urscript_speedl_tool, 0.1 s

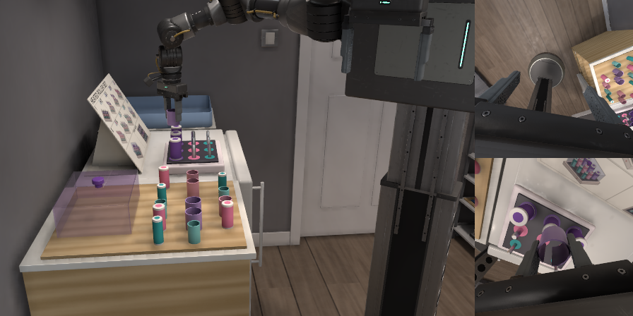R -222 451 1541, 0 100 -1, -72 1 70, 45. L 241 142 768, 0 100 0, -85 0 53, 110. Base. Camera 622, 0 37 93, 100 0 0

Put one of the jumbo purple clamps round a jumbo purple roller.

speedl(in_tool([-0.113, 0.115, 0.010, 0.00, 0.00, 0.00]), a=5) # right
rq_move(174) # right
speedl(in_tool([0.000, 0.000, 0.000, 0.00, 0.00, 0.00]), a=5) # left
rq_move(0) # left
set_base([0.000, 0.000, 0.00])
